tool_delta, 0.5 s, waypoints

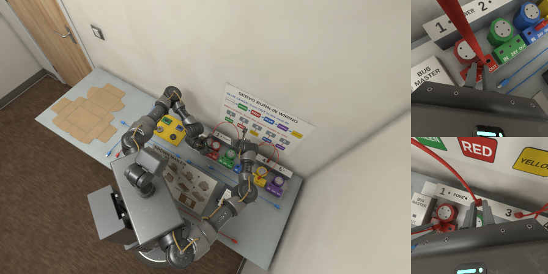R 291 1253 657, 7 82 57, 100 -6 -3, 14. L 120 1321 627, 57 81 14, 24 0 -97, 14. Base. Camera 1404, 6 88 48, 100 -6 0

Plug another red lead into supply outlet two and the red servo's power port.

R483499538497499516486 L500500500500500500486
